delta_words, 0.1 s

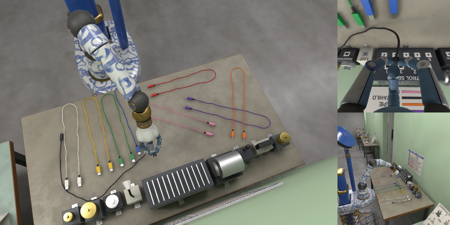R -44 974 241, 18 83 -53, 96 -27 -11, 14, tips 0 -8 146, 10 13 142, 18 -10 95. Base. Camera 1086, 2 92 40, 100 -2 0

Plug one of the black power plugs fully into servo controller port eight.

R right 9 down 1 near 5 ccw 3 tipright 1 close 14t500513492i488483489m500500500 B500500500
